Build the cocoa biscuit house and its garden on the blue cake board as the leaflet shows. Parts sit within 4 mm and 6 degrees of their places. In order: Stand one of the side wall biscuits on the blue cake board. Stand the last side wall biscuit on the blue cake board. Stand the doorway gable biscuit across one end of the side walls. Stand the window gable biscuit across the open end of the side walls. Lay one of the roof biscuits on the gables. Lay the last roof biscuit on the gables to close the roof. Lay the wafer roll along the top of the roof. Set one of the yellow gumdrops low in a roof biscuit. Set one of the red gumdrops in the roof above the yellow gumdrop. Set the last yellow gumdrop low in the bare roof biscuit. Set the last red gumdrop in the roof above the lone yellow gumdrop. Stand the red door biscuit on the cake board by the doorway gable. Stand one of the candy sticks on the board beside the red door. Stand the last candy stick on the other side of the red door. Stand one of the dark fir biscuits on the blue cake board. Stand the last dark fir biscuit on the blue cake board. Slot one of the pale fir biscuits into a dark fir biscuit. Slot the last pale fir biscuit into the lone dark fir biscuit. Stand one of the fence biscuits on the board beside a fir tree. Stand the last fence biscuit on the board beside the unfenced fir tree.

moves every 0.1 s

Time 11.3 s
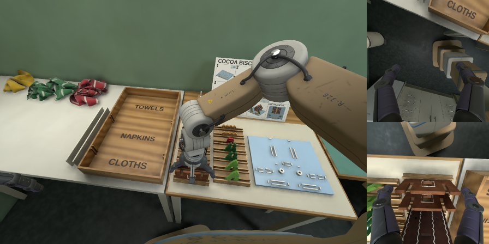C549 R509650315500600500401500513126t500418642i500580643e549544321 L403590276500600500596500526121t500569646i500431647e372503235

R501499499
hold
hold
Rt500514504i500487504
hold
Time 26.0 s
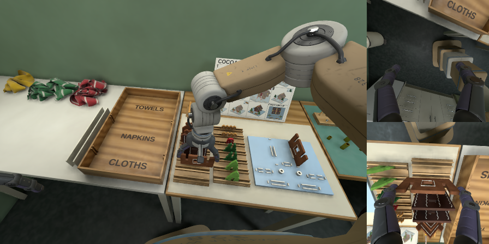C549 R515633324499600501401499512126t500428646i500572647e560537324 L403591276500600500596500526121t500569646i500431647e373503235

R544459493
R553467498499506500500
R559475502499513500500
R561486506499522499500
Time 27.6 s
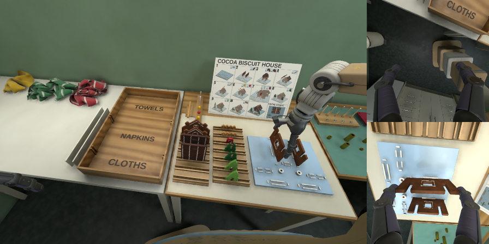C549 R603641347499600499511501599126t500428646i500572647e617539305 L403590276500600500596500526121t500569646i500431647e372503235

R511519506502503499500
R503510502
R499503500501500500500
hold
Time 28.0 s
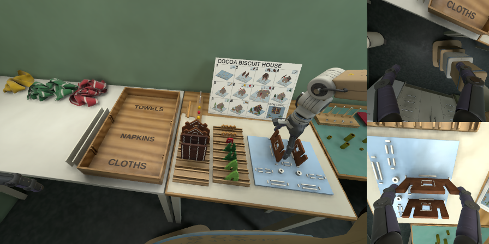C549 R605646349499600500512500599126t500428646i500572647e616542306 L403590276500600500596500526121t500569646i500431647e372503235

R499498498
hold
hold
R498500499500500499500
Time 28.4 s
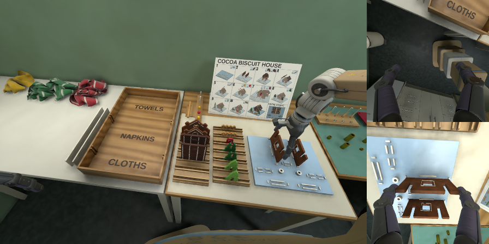C549 R605646349500600500512500599126t500428646i500572647e616542306 L403590276500600500596500526121t500569646i500431647e372503235

R498502498
R498503498500500499500
R499503498
R499503499t500513504i500483504
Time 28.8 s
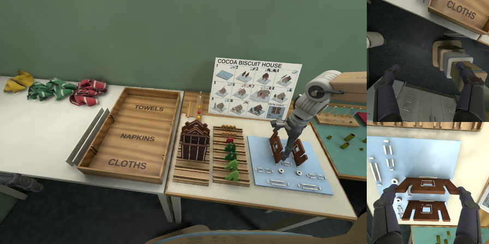C549 R605648348501600500512500599126t500428646i500572647e615543306 L403590276500600500596500526121t500569646i500431647e372503235

R500503499
Re499507500
hold
hold
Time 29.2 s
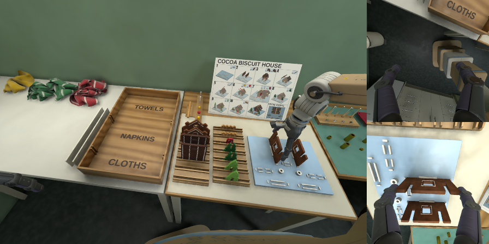C549 R605649349501600500512500599126t500429647i500572647e615545306 L403590276500600500596500526121t500569646i500431647e372503235

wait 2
Rt500509503i500487504
Rt500503501i500496502
Rt500499500i500501500
Rt500497499i500503499
Rt500495498i500504498
Rt500493497i500506497
Rt500494497
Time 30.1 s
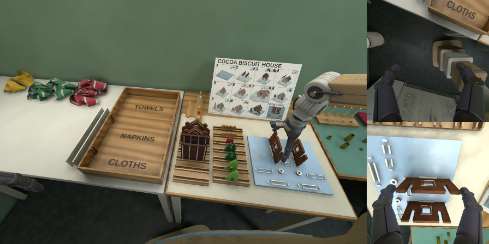C549 R605649349501600500512500599126t500423644i500578644e615545306 L403590276500600500596500526121t500569646i500431647e372503235

Ri500502499
hold
hold
Rt500501500
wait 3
R498488499t500496498i500504498
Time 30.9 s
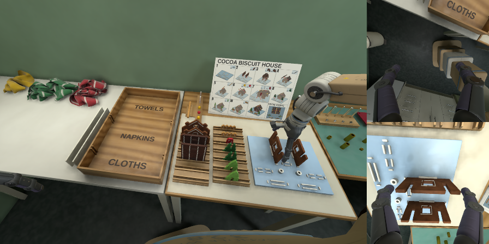C549 R605649349501600500512500599126t500420642i500580643e615545306 L403590276500600500596500526121t500569646i500431647e372503235

R495477499
R484471501500497500500i500503498
R471469503500492500500
R459469504500484499500
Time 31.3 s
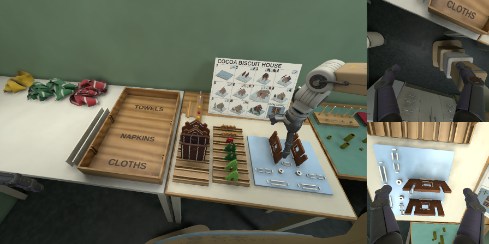C549 R598638350500600501507499600126t500416641i500583641e615540306 L403590276500600500596500526121t500569646i500431647e372503235

R451471506500476499500e477483518
R445473506499470500500e469482522
R445476506499469500500
R444479506499468500500
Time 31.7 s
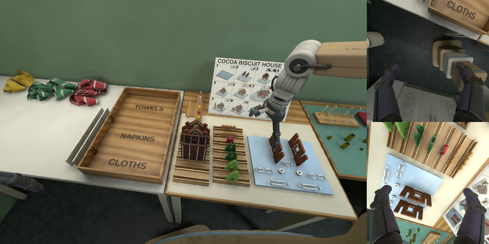C549 R580628352501600501473499596126t500416640i500583641e605533313 L403590276500600500596500526121t500569646i500431647e372503235

R443481506499467500500
R443484506499467500500
R441487506500467501500
R442491506500468501500e449491512
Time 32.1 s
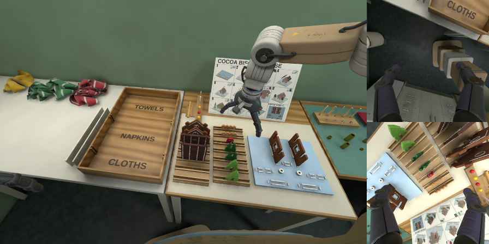C549 R552621356501600500427500568126t500416640i500583641e587529321 L403590276500600500596500526121t500569646i500431647e372503234

R440494505500467500500
R441498505500468500500
R442504505500470500500
R449511504501476501500
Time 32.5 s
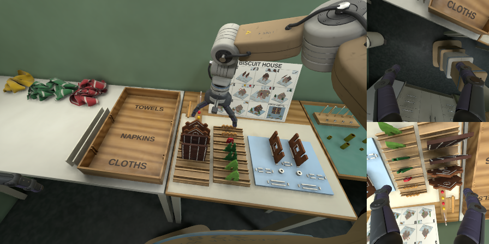C549 R530620358501600500406501533126t500416640i500583641e562529323 L403590276500600500596500526121t500569646i500431647e372503234

R457517502501484501500
R473519501501492501500
R486517500501497500500
R497510500
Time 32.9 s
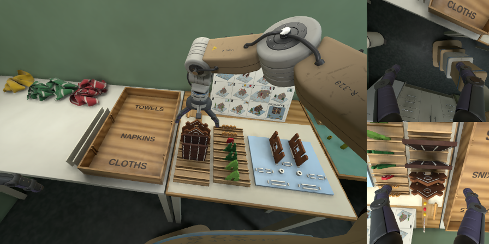C549 R514628359501600500401501512126t500416640i500584641e548536321 L403590276500600500596500526121t500569646i500431647e373503234

R501503499
hold
hold
hold
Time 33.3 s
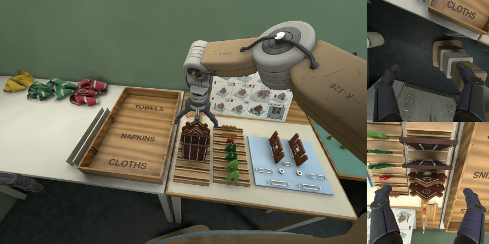C549 R514630359501600500401501513126t500416640i500584641e547537321 L403590276500600500596500526121t500569646i500431647e372503234

hold
R503499498
R504499498
R504499499
hold
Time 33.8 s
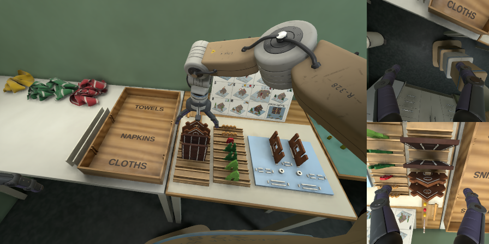C549 R514630359501600501401501513126t500416640i500584641e547536321 L403590276500600500596500526121t500569646i500431647e372503234

hold
R501509498
R501521497499500501500
R502531497
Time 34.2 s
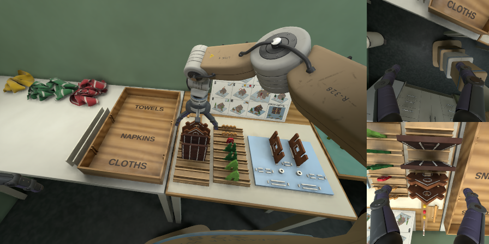C549 R514634359500600500401500513126t500416640i500584641e546540321 L403590276500600500596500526121t500569646i500431647e372503234

R502535498
R501531498
R501525498
R502519499
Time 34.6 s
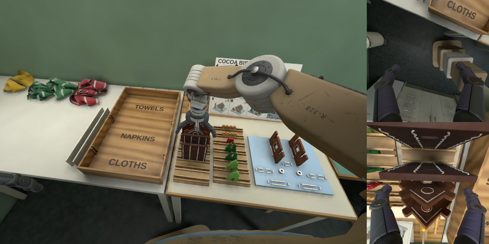C549 R514648359500600499401500513126t500416640i500584641e541551318 L403590276500600500596500526121t500569646i500431647e372503234

R502513499
R502506499
hold
hold
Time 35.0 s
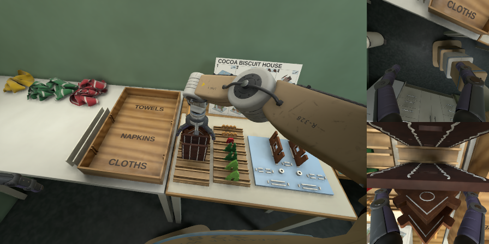C549 R514652360500600499401500513126t500416640i500584641e539555316 L403590276500600500596500526121t500569646i500431647e372503234

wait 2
R502498497
hold
R503498497
R503498497
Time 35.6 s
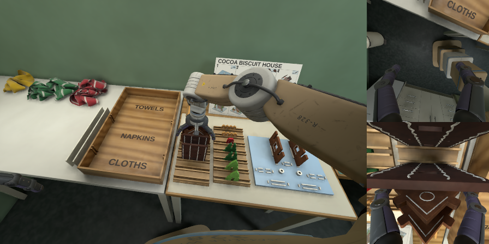C549 R514652359500600500401500513126t500416640i500584641e540555316 L403590276500600500596500526121t500569646i500431647e373503234

hold
R502498497
Rt500508505i500493504
Rt500513506i500487506
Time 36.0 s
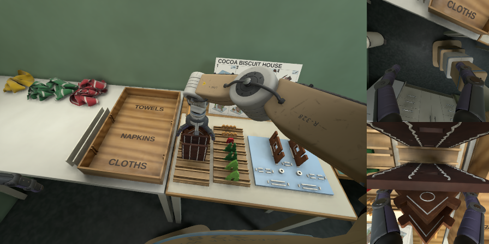C549 R514652359500600500401500513126t500418642i500582642e540555316 L403590276500600500596500526121t500569646i500431647e372503234

Ri500488505
Rt500501500i500498501
Rt500503501i500492503
Rt500509503i500484505
R502497498
R503487497t500517505i500477507
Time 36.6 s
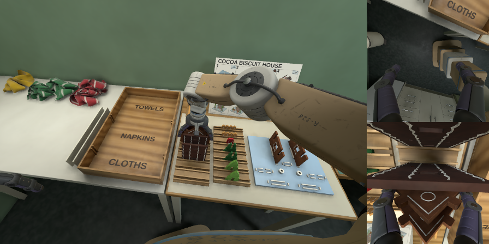C549 R514651359500600500401500513126t500426645i500574646e540555316 L403590276500600500596500526121t500569646i500431647e373503234

R505476497i500477506
R516465498
R530460497
R543462495
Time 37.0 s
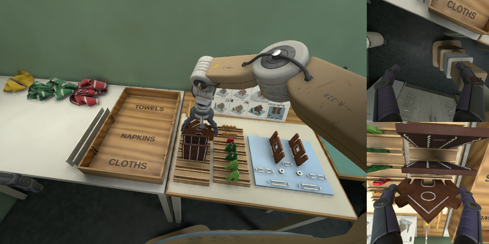C549 R520639359500600500401500513126t500426646i500574646e553543322 L403590276500600500596500526121t500569646i500431647e373503234

R551467493
R555474492
R557478490
R559481489
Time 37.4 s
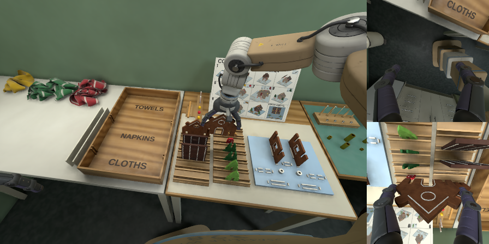C549 R542627357499600501401499513126t500426646i500574646e578533323 L403590276500600500596500526121t500569646i500431647e372503234

R558484488e549485487
R559487487
R559488485
R559490484
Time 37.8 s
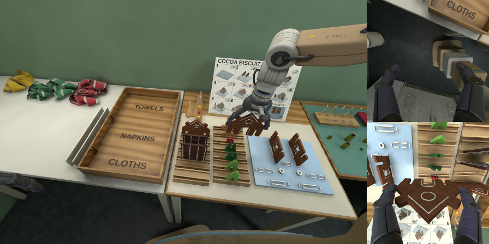C549 R566622352499600500401499513126t500426646i500574646e599528316 L403590276500600500596500526121t500569646i500431647e372503234

R559493484500499499500
R557496484
R557498482
R556501482e530504472
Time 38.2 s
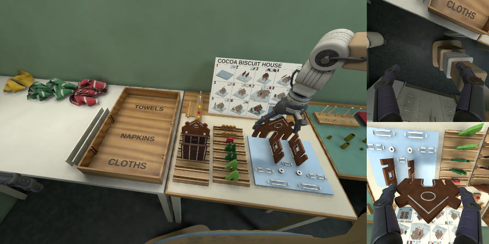C549 R588620346499600500401499512126t500426646i500574646e617529304 L403590276500600500596500526121t500569646i500431647e372503234

R555506481e526507473
R548512482e521512476
R543518483e517517480
R528519489e510515489
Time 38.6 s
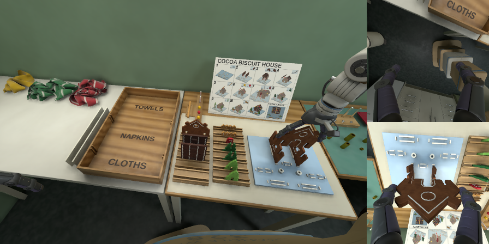C549 R609624339499600500401499512126t500426646i500574646e627534293 L403590276500600500596500526121t500569646i500431647e372503235

R514516494e501510498
R504509497
hold
hold
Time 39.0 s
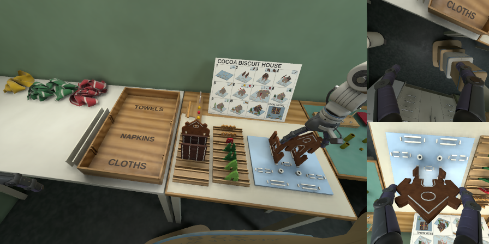C549 R615631337500600500401500512126t500426646i500574646e628537291 L403590276500600500596500526121t500569646i500431647e371503235

hold
hold
hold
R498499499
R496499500
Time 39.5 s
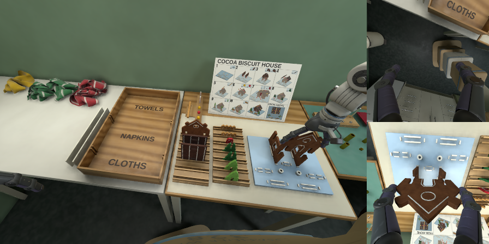C549 R615631337500600500401500512126t500426646i500574646e628537291 L403590276500600500596500526121t500569646i500431647e372503235

hold
hold
hold
hold
R499500498500501500500
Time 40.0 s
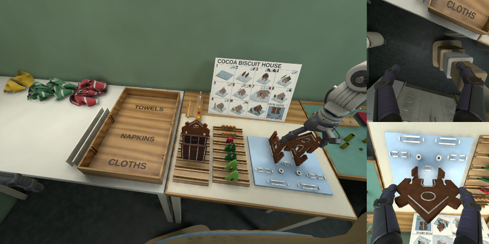C549 R614631338500600500401500512126t500426646i500574646e628537292 L403590276500600500596500526121t500569646i500431647e372503235

R499502498
R499504498500501501500
R500504498
R500504498
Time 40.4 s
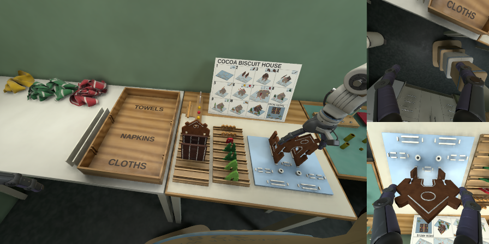C549 R615634337499600500401499513126t500426646i500574646e628537292 L403590276500600500596500526121t500569646i500431647e372503235

R499503499
R499503499
R499503498
R499504498
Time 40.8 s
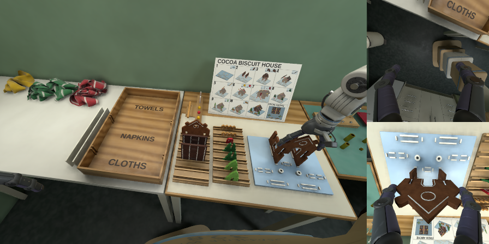C549 R614636337499600500401499513126t500426646i500574646e628538293 L403590276500600500596500526121t500569646i500431647e372503235

R499503499
R500503499
R500503499
R499504499
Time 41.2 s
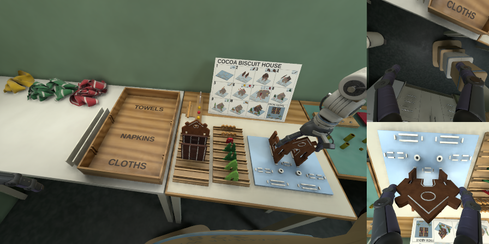C549 R615638337499600500401499513126t500426646i500574646e627539293 L403590276500600500596500526121t500569646i500431647e372503235

R499503499
R499503498
R499504498
R499504498
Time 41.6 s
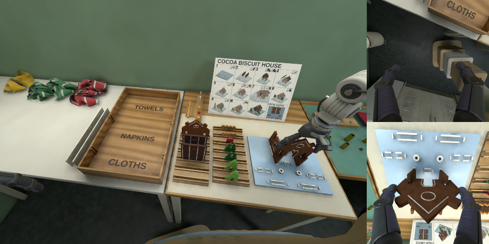C549 R614641337499600500401499513126t500426646i500574646e627540294 L403590276500600500596500526121t500569646i500431647e372503235

R500503499
R500503499
R499503499
R499503499
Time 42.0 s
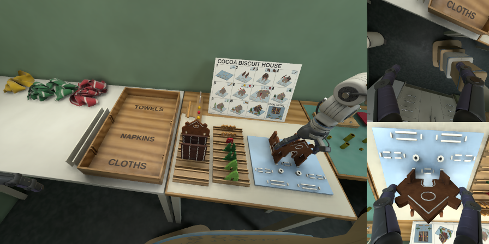C549 R614642337499600500401499513126t500426646i500574646e626540295 L403590276500600500596500526121t500569646i500431647e372503235

R499503499
R500504498
R500504498
R499503499t500517504i500478506
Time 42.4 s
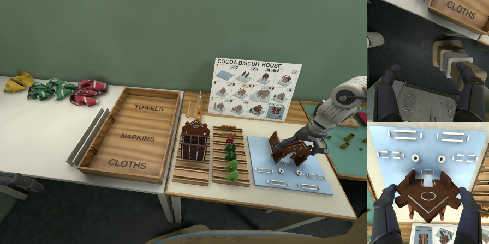C549 R615645337499600500401499513126t500426646i500574646e626541295 L403590276500600500596500526121t500569646i500431647e372503235

R499503499
R499504499
R500504499
R499503499
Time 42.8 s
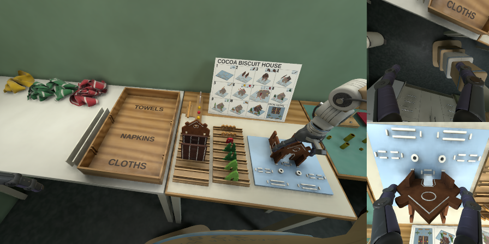C549 R615648337499600500401499513126t500427646i500575646e625542296 L403590276500600500596500526121t500569646i500431647e372503235

R499503498
R499503498
R500504499
R499504499
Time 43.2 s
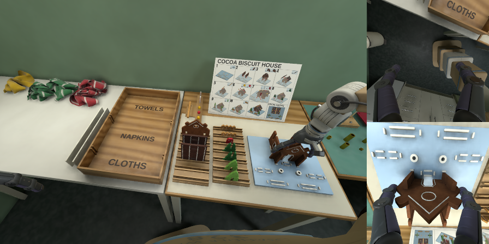C549 R615650337499600500401499513126t500427646i500575646e624543297 L403590276500600500596500526121t500569646i500431647e372503235

R499502499
R499500498
hold
hold
R500498499
